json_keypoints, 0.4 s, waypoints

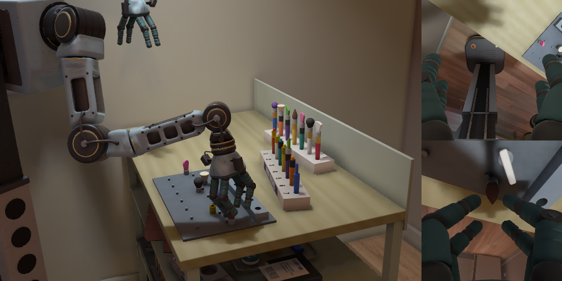R 184 -597 62, -5 -24 -97, 98 -19 0, 24, tips 18 -20 131, 19 20 131, -19 20 131, -19 -20 131. L 406 -70 390, 0 0 -100, 0 -100 0, 112, tips 19 66 131, 19 -66 131, -19 -66 131, -19 66 131. Base. Camera -635 -1209 610, 72 60 -35, 62 -78 -5
{"right": {"points": [189.3, -568.7, 178.5, 162.1, -593.0, 62.2, 205.0, -601.4, 62.1], "thumb": [18.3, -19.6, 131.0], "index": [18.6, 20.3, 131.1], "middle": [-18.6, 20.5, 130.9], "ring": [-18.6, -20.0, 131.2]}, "left": {"points": [406.1, -70.1, 509.6, 406.0, -135.8, 389.5, 405.8, -4.1, 389.7], "thumb": [18.6, 66.1, 131.0], "index": [18.6, -66.1, 131.1], "middle": [-18.6, -66.1, 131.1], "ring": [-18.6, 66.1, 131.0]}, "base": [0.0, 0.0, 0.000]}

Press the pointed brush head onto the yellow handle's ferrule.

{"right": {"points": [189.3, -569.0, 166.6, 162.0, -593.5, 50.2, 205.1, -601.9, 50.2], "thumb": [18.3, -20.3, 130.8], "index": [18.6, 20.9, 131.1], "middle": [-18.6, 21.1, 130.8], "ring": [-18.6, -21.1, 131.1]}, "left": {"points": [406.5, -70.4, 509.4, 406.4, -136.2, 389.3, 406.2, -4.5, 389.4]}, "base": [-0.2, 0.2, 0.000]}
